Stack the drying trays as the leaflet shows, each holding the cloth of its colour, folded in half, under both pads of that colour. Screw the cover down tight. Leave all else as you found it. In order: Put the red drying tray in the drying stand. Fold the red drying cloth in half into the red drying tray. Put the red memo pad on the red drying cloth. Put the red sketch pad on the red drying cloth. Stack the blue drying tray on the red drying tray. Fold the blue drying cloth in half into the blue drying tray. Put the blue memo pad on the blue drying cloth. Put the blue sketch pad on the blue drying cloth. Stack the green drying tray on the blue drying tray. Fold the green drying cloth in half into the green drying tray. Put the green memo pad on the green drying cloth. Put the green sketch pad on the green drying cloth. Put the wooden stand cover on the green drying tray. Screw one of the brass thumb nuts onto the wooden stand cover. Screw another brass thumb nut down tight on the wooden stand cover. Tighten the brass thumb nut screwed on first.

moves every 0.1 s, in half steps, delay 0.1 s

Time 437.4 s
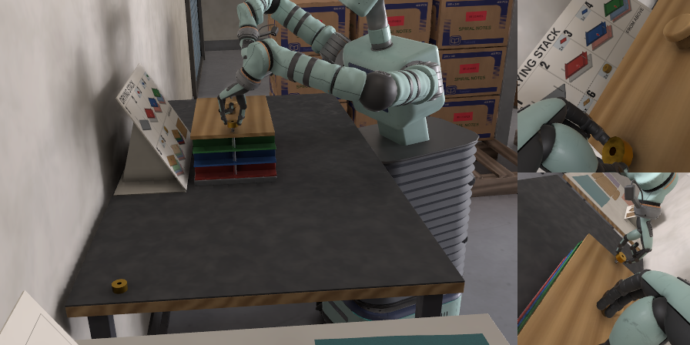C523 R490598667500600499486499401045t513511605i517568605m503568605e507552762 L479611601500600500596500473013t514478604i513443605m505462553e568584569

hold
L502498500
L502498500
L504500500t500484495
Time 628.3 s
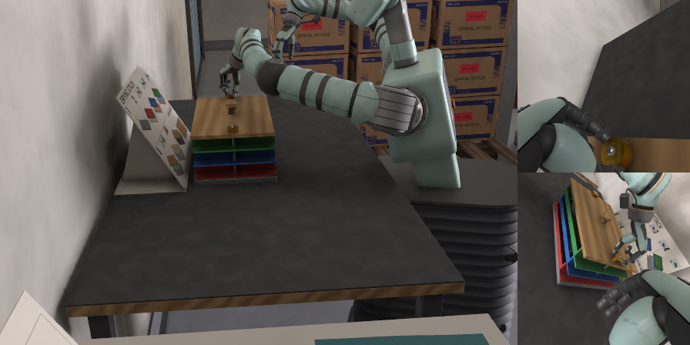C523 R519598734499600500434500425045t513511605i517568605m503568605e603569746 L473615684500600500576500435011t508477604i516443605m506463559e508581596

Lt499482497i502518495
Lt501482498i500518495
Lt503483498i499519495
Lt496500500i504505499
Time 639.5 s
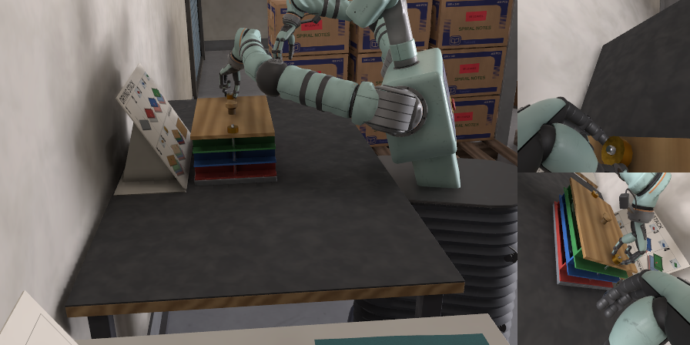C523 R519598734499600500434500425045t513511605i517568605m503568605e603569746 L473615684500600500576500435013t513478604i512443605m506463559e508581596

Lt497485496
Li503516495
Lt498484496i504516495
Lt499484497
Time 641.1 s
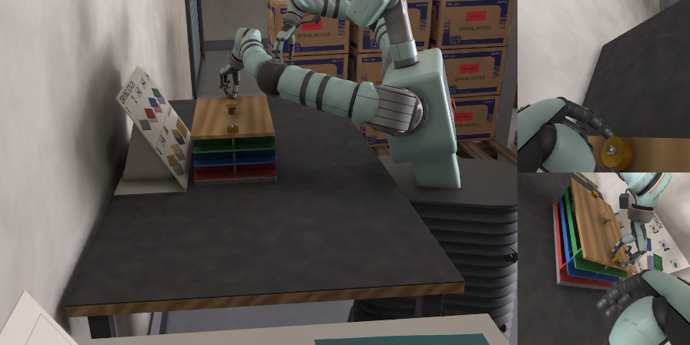C523 R519598734499600500434500425045t513511605i517568605m503568605e603569746 L473615684500600500576500435019t510482605i515438605m506463559e508581596

Lt504489498i499512498
Lt501483496i502517496
Lt497485496i502516496
Lt497485496
Lt497485496i503516496
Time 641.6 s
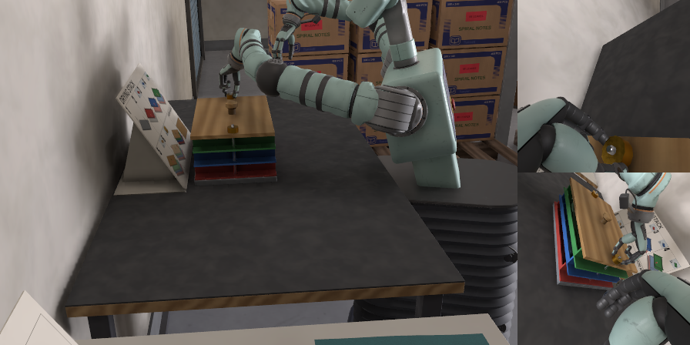C523 R519598734499600500434500425045t513511605i517568605m503568605e603569746 L473615684500600500576500435012t512477604i512443605m506463559e508581596

Lt497484496i504516495
Lt497484496i505517495
Lt498483497
Lt498483497i503518495
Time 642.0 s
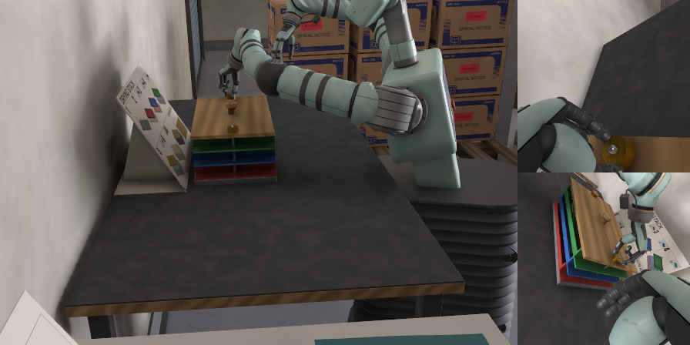C523 R519598734499600500434500425045t513511605i517568605m503568605e603569746 L472615684500600500576500435010t508475604i517443605m506463559e508581596

Lt499482497i502518495
Li501519495
L513496501500502500500t494504501i506504500
Lt492509501i506501499
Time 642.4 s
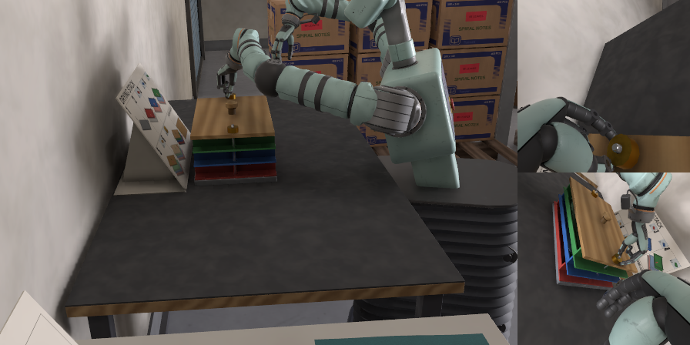C523 R518598734500600500434500425045t513511605i517568605m503568605e603569746 L472615684500600500576500435000t501465603i525446606m506463559e508581596

L513496499t493510501i504500499
Lt499508500i500498499
Lt507509500i493494500
Lt514509500i486493500
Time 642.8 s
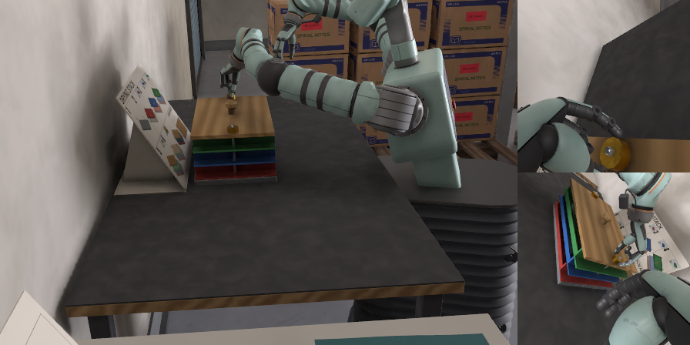C523 R519598734499600500434500425045t513511605i517568605m503568605e603569746 L473615684500600500576500435011t498477604i527443605m506463559e508581596

Lt516507500i485495500
Lt511501500i491501500
Lt505492499i497509499
Lt502484497i501516497
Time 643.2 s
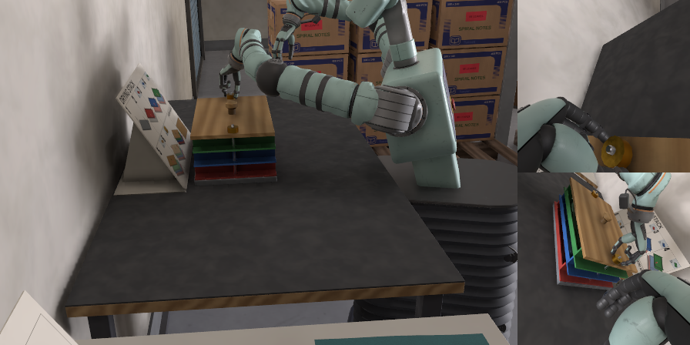C523 R519598734499600500434500425045t513511605i517568605m503568605e603569746 L473615684500600500576500435016t513480604i513441605m506463559e508581596

Lt501483496i502517496
Lt497485496
Li503516495
Lt497485496i504516495
Lt497484496i504517495
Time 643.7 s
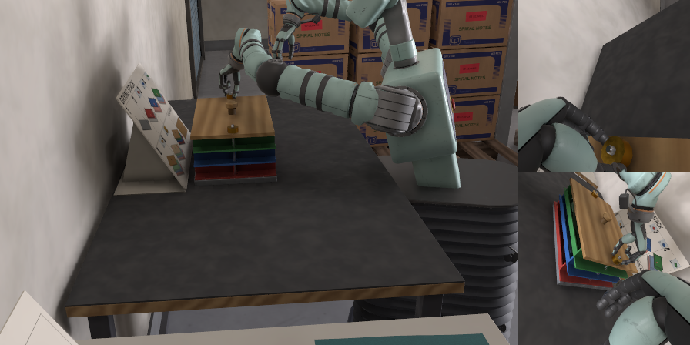C523 R519598734499600500434500425045t513511605i517568605m503568605e603569746 L473615684500600500576500435012t511477604i513443605m506463559e508581596

Lt497483496i504517495
Lt498483497i504518495
Lt499483497
Lt499482497i500519495
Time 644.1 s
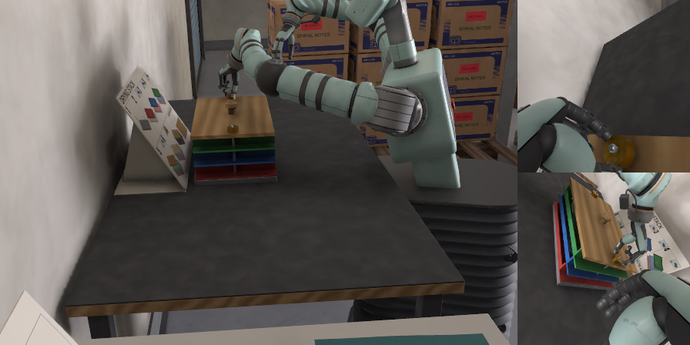C523 R519598734500600500434500425045t513511605i517568605m503568605e603569746 L472615683500600500576500436007t506473604i520443606m506463559e508581596

hold
Lt501498501i500511497
Lt495506502i504504499
Lt492510501i506501499
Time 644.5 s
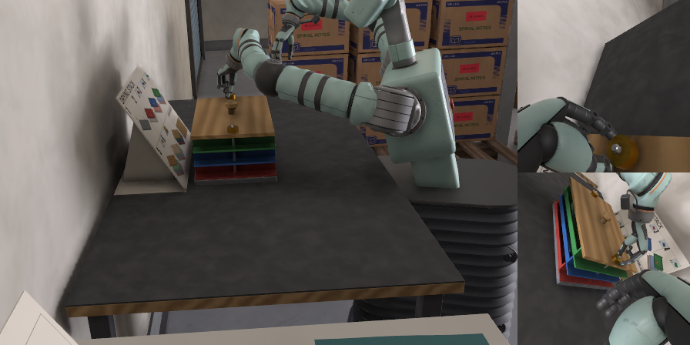C523 R519598734500600500434500425045t513511605i517568605m503568605e604569746 L472615684500600500576500435000t501465603i524446606m506463559e508581596

Lt497511501i503498499
Lt504511500i496495499
Lt511509500i489493500
Lt515508500i486494500
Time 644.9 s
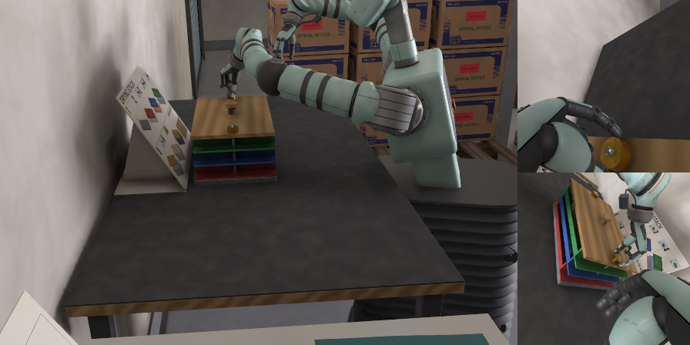C523 R519598734499600500434500425045t513511605i517568605m503568605e603569746 L473615684500600500576500435012t499477605i526442605m506463559e508581596

Lt499499500i501501500
Lt502501500i499500500m500500502
Lt505502500i495499500m499500503
hold
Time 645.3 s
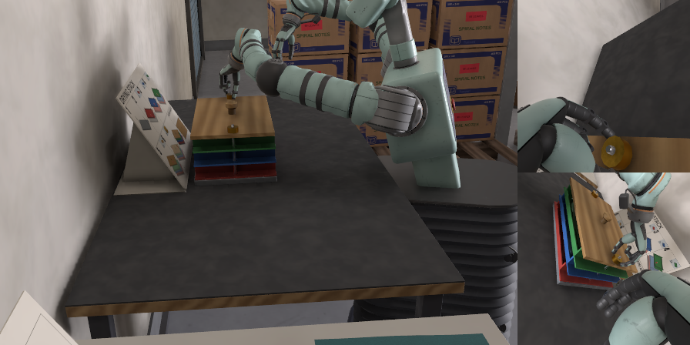C523 R519598734499600500434500425045t513511605i517568605m503568605e603569746 L473615684500600500576500435017t506481605i520439605m506463560e508581596

Lt505504500i495497500
L501498497
hold
L502498496
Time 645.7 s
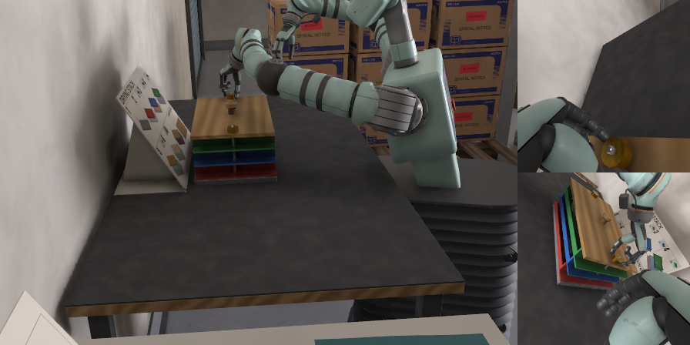C523 R519598734499600500434500425045t513511605i517568605m503568605e603569746 L473615684500600500576500435023t512485605i513436605m505463562e508581596

hold
L502498496
hold
L502498496
L502498496
L502498496
L503498498
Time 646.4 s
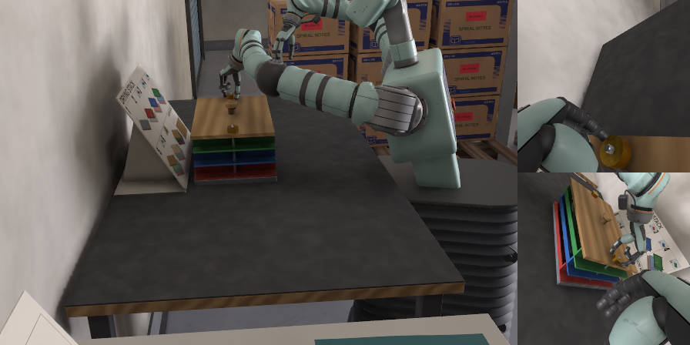C523 R519598734499600500434500425045t513511605i517568605m503568605e603569746 L473616684500600500576500435023t512485605i513436605m505463562e508582596

hold
L502500496t500500499
hold
L502496496
L501496497
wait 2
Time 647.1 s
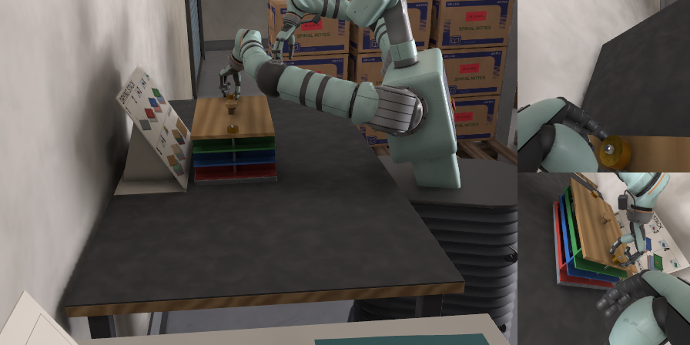C523 R519598734499600500434500425045t513511605i517568605m503568605e603569746 L473616684500600500576500435023t512485604i513436605m505463562e508582596

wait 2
Lt500498501i500503500
Lt500496501i500505500
Lt500495500i500505500
Lt500495500i500505500
L503498498t500495500i500505500
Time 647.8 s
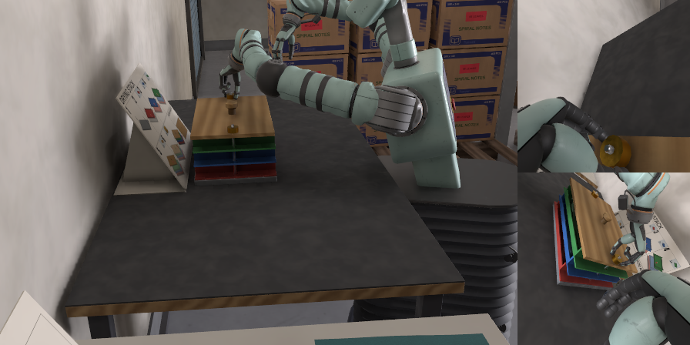C523 R519598734499600500434500425045t513511605i517568605m503568605e603569746 L473616684500600500576500435016t513481605i513440606m505463562e508582596

Lt500495500i500501500
Lt500499499i500503499
L502500496t501494498i501508498m500500499
Lt501489497i501513497m500500497
Lt502487496i502515496
Lm500500497
Lm500500497
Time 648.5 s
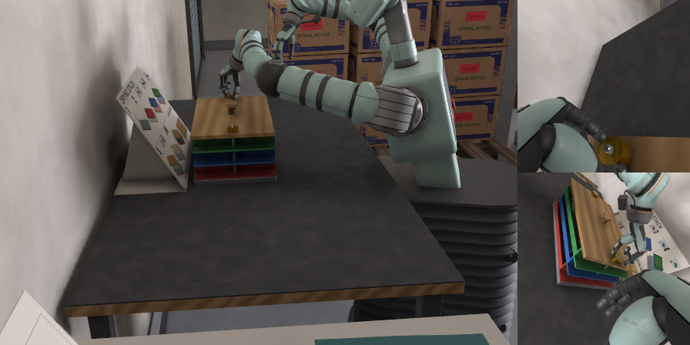C523 R519598734499600500434500425045t513511605i517568605m503568605e603569746 L473616684500600500576500435012t512478604i513443605m505463559e508582596

L503500498
Lm500500497
hold
L502500496
L502500496500500500500m500500498
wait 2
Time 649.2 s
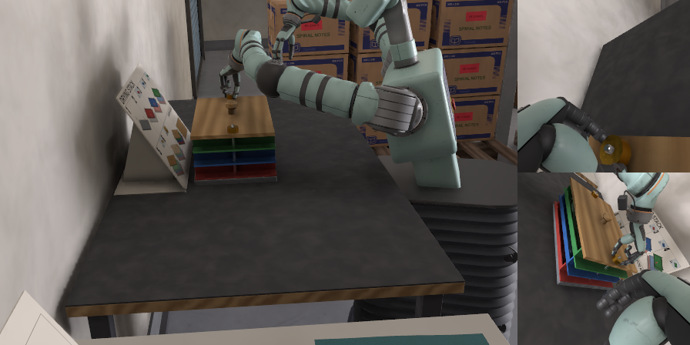C523 R519598734499600500434500425045t513511605i517568605m503568605e603569746 L473616684499600500576501435012t512478604i513443605m505463554e508582596

hold
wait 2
L503500498500508500500
L503500498500520500500
L502500496500528500500
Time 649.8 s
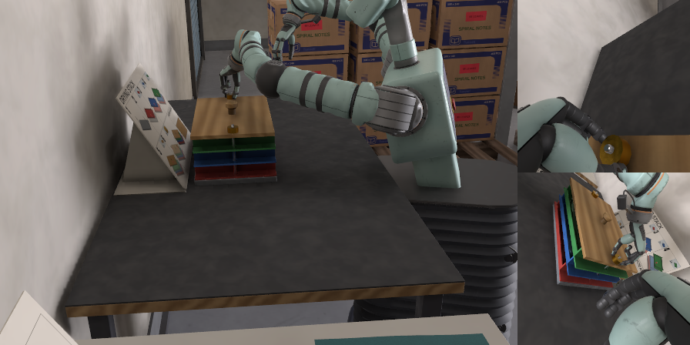C523 R519598734499600500434500425045t513511605i517568605m503568605e603569746 L473616684499600501571501430012t514478604i512443605m505463554e507583595

L502500499500530500500
L503500498499530498500t498488497m500499499
L503500498499532498500
L504500500500532500500
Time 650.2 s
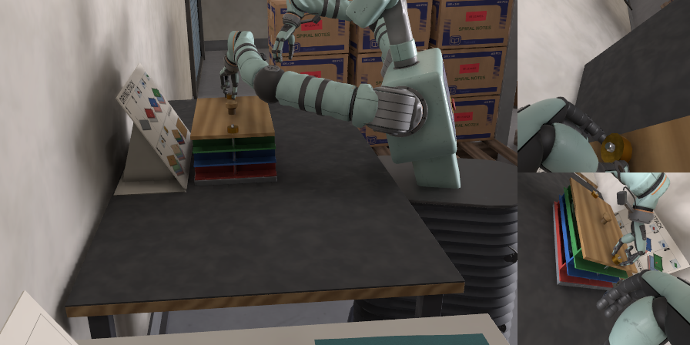C523 R519598734499600500434500425045t513511605i517568605m503568605e603569746 L472616684500600500554500416012t515477604i512443605m505462553e507586594

L504500500500532500500
L504500500500532500500
L504500500500526500500t496489497
hold
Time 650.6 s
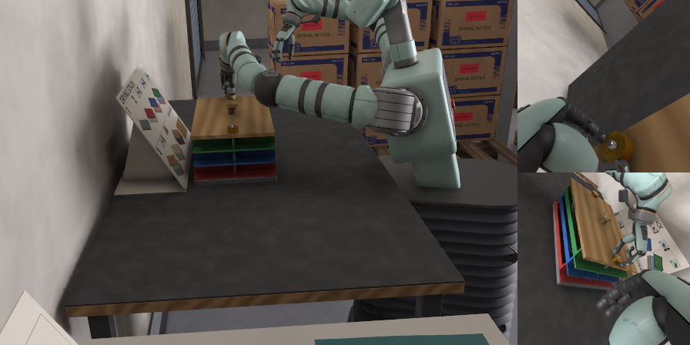C523 R519598734499600500434500425045t513511605i517568605m503568605e603569746 L471616684499600501535501406009t513475603i512444605m505462553e507588595

hold
Lt501492498
hold
L505496497500500500500t501496499i501506499
Lt500501500i500501500
L505496497i500499500
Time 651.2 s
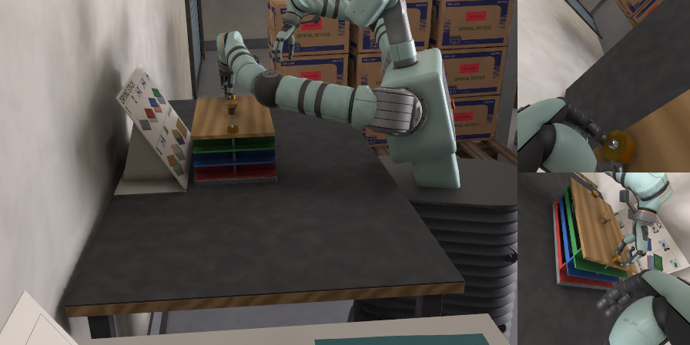C523 R519598734499600500434500425045t513511605i517568605m503568605e603569746 L471616684499600501534501406009t511474603i512444605m505462553e507588595

Lt500502500i500498500
Lt500502500i500498500
Lt500503500i500498500
Lt501506501i500495500m500501504
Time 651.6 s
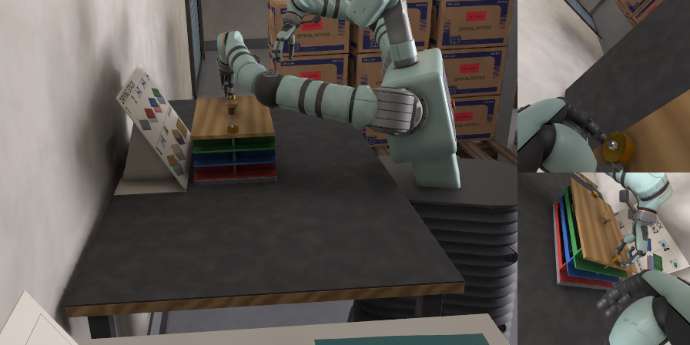C523 R519598734499600500434500425045t513511605i517568605m503568605e603569746 L471616684499600501534501406013t510477603i512441605m505462553e507588595

Lt502507501i501495500m500502506
Lm500501506
Li500499500m500500505
Lt501503500m500500504
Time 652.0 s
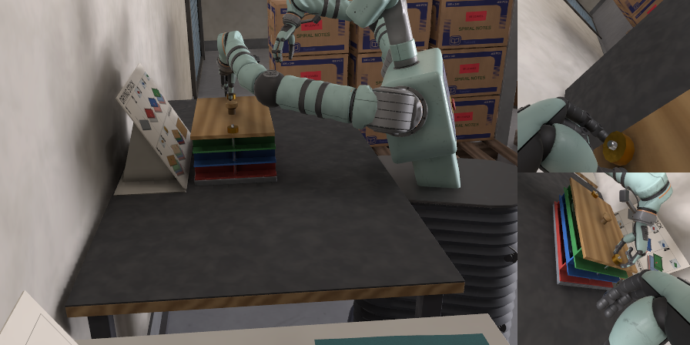C523 R519598734499600500434500425045t513511605i517568605m503568605e603569746 L471616684499600501534501406020t512483604i513437605m505464559e507588595

hold
Lt501503500
Lt501502501
hold
hold
L502496496
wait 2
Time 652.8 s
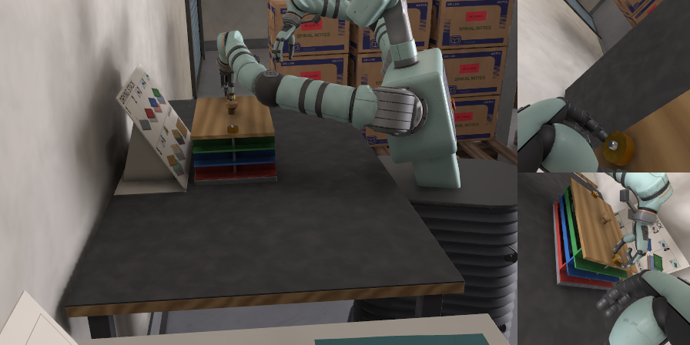C523 R519598734499600500434500425045t513511605i517568605m503568605e603569746 L471616684499600501534501406023t513486605i513437605m505464562e507588595

L503496498500488500500t499499499
L505496497500468500500
L508496497501454502500
L508496497501450502500
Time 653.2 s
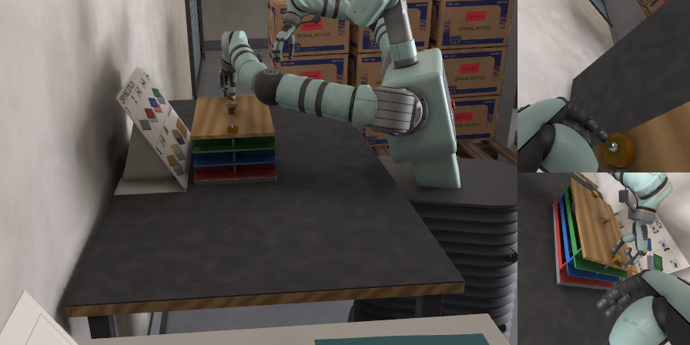C523 R519598734499600500434500425045t513511605i517568605m503568605e603569746 L472616684499600500553501415022t512485604i513437605m505464562e506586594

L506496498500450500500
L504498500502450499500
L503496498500450500500
L503496498500450500500
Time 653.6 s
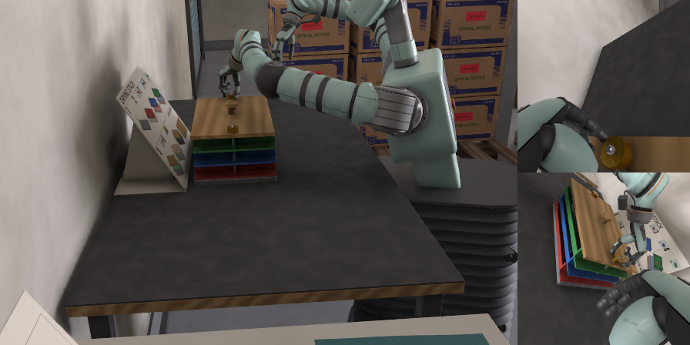C523 R519598734499600500434500425045t513511605i517568605m503568605e603569746 L472616684499600500581501441022t512485604i513437605m505464562e509582597

L503496498500450500500
L504496495500460500500
hold
L503496498501496502500
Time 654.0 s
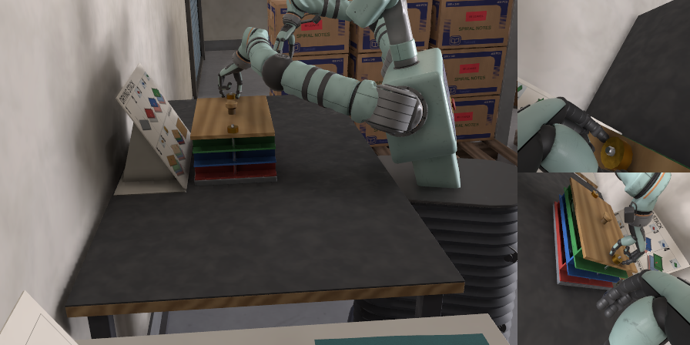C523 R519598734499600500434500425045t513511605i517568605m503568605e603569746 L473616684499600500594501465022t512485604i513437605m505464562e512579602

L502498496
hold
hold
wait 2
Lt500496500i500504500
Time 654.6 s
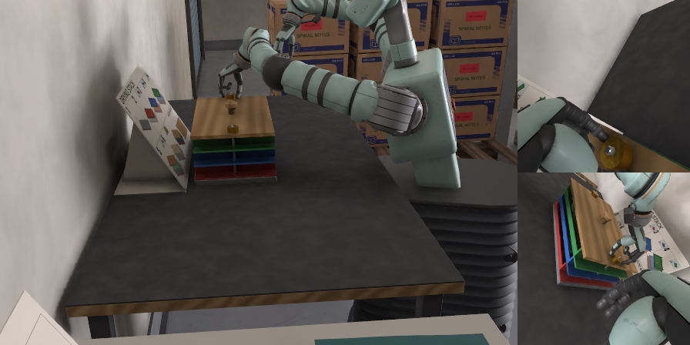C523 R519598734499600500434500425045t513511605i517568605m503568605e603569746 L473616684498600500594502466022t512485604i513437605m505464562e512579602

hold
Lt500496500i500504500
Lt500497500i500504500
Lt500501500i500504500
Li500504500
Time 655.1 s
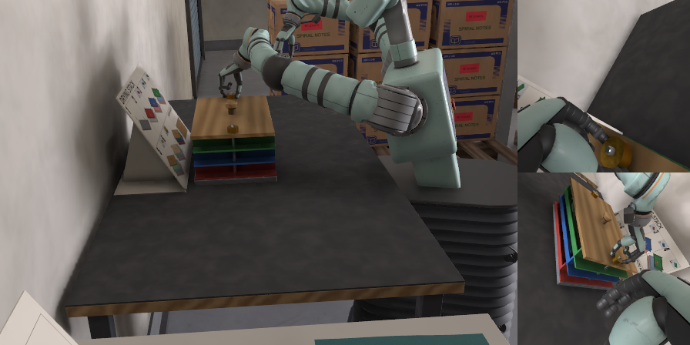C523 R519598734499600500434500425045t513511605i517568605m503568605e603569746 L473616684498600500594502465016t512481604i513442605m505464562e512579602

Li500504500
L502498496t500499500i500501500
Lt501493499i501506498m500500499
L504500495t501488498i501511497m500500497
Lt501487497i502512496
Lt501487497i502513496m500500497
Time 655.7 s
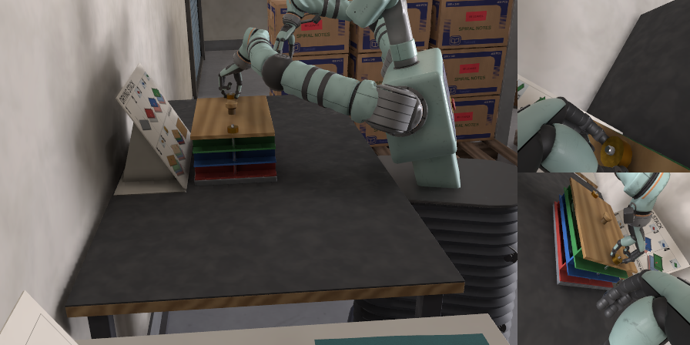C523 R519598734499600500434500425045t513511605i517568605m503568605e603569746 L473616684498600500594502465013t513480604i513444605m505464560e512579602

Lm500500497
L501500497
Lm500500497
L502500496500500500500
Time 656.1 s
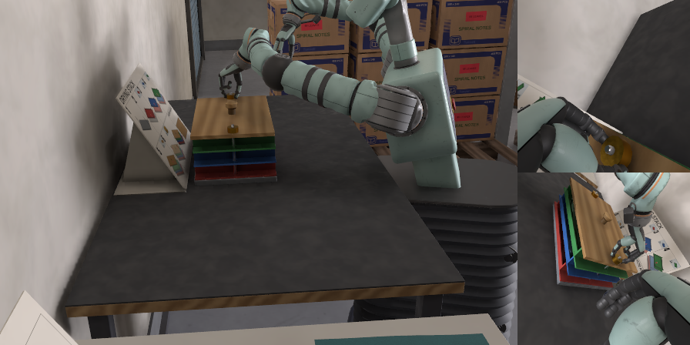C523 R519598734499600500434500425045t513511605i517568605m503568605e603569746 L473616684499600500594501466013t513479604i513444605m505464556e512580602

hold
Lm500499498
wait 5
L503500498500518500500
L503500498500548500500
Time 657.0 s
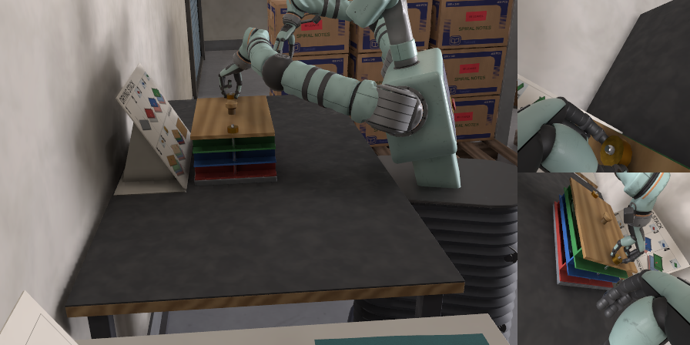C523 R519598734499600500434500425045t513511605i517568605m503568605e603569746 L473616684499600500593501464013t513479604i513444605m505463553e511580601

L501500497500568500500
L501498497500576500500
L504498500500578500500
L506500501502578499500t498491498i502512497m500499499
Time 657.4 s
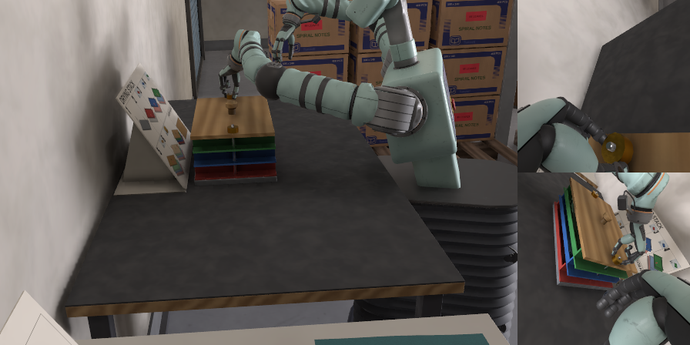C523 R519598734500600500434500425045t513511605i517568605m503568605e603569746 L472616683499600500564500423010t514476603i513445605m505463553e507586594

L506500501502562499500
Lt499494499
L513498501500510500500t501497499
L514498500500504500500
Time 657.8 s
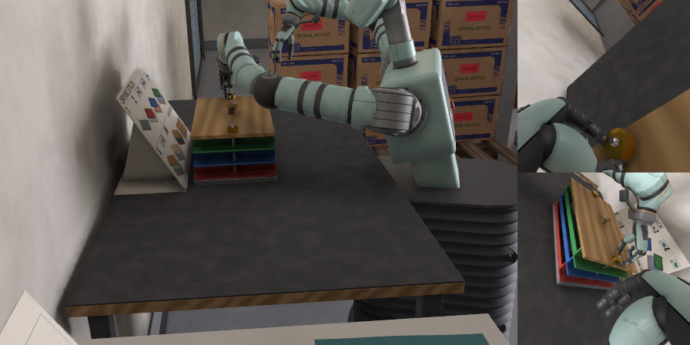C523 R519598734500600500434500425045t513511605i517568605m503568605e604569746 L471616683499600501535501406005t512472603i513447604m505462552e506589595

hold
hold
L505496497500500500500t501499500i501505499
Lt500500501i500501500
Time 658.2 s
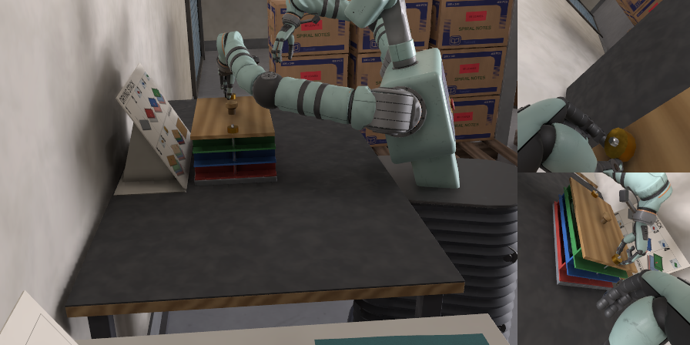C523 R519598734500600500434500425045t513511605i517568605m503568605e604569746 L471616683499600501535501406005t512472602i513447604m505462552e506589595

Lt500501500i500499500
Lt500502500i500498500
Lt500503500i500498500
Lt500503500i500497500
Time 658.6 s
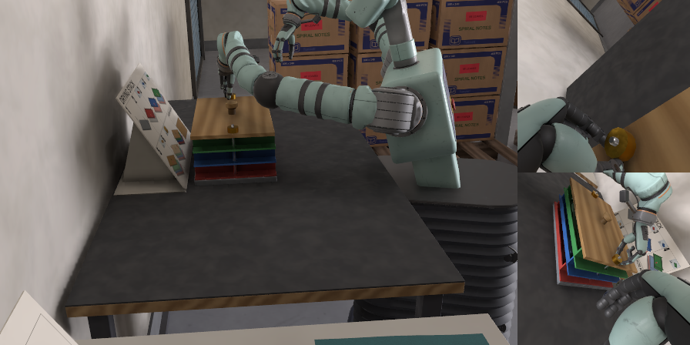C523 R519598734499600500434500425045t513511605i517568605m503568605e603569746 L471616683499600500535501406008t512474603i513444605m505462552e506589595

Lt500507501i500493500m500501504
Lt500508501i500492500m500501505
Lt501507501i501492500m500500505
Lt501505501i501498501m500500505
